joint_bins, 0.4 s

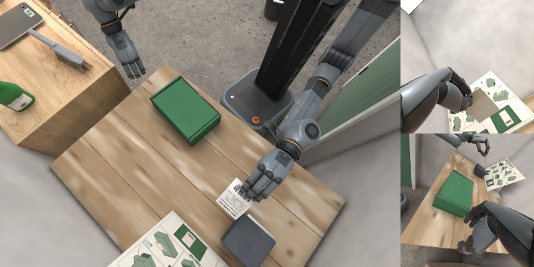R joints 44 28 -15 68 64 -90 -57, 655 -212 136, -3 -10 -99, 23 97 -10, 44, tips 16 17 123, 26 77 125, 6 77 124, -15 77 121. L joints 5 4 14 87 -67 6 70, 671 357 201, 84 10 -53, -52 -7 -85, 0, tips 17 -40 123, 24 -53 124, 6 -54 124, -13 -51 120. Torso joints 710. Base. Camera 783 318 754, -20 -27 -94, -76 65 -2

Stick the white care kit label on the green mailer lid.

128 128 128 128 128 128 128 116 128 128 128 128 128 128 128 128 128 128 128 128 122 108 100 142 109 104 129 0 128 128 128 128 128 128 128 128 128 128 128 128 128 128 128 128
